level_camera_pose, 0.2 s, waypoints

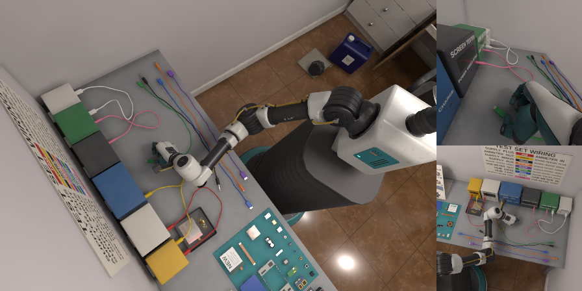R -54 1099 280, -40 91 -13, -31 0 95, 11, tips 17 28 107, 17 66 107, 6 43 74, -10 40 66, -21 39 60. Base. Camera 1118, 18 94 30, 98 -18 0
R486775320460591487469500595011t500500500i500500500m500500500r500500500l500500500 B500500500

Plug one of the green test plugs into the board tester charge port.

R484776318458591492482500598011i500499500
